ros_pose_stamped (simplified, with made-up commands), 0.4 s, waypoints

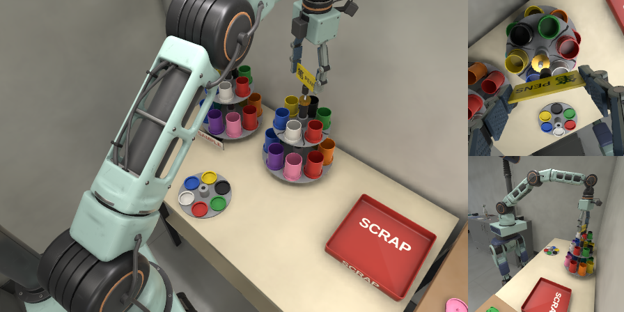R 641 220 363, 0 0 -100, -14 -99 0, 88. Base. Camera 114 -249 905, 33 53 -78, 81 -58 -6
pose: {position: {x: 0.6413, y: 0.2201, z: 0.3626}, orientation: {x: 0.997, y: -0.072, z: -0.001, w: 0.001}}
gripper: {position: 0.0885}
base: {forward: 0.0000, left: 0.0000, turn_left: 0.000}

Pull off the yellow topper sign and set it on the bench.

pose: {position: {x: 0.5458, y: 0.1586, z: 0.2817}, orientation: {x: 1.000, y: -0.023, z: -0.003, w: 0.001}}
gripper: {position: 0.0760}
base: {forward: -0.0002, left: -0.0002, turn_left: 0.000}
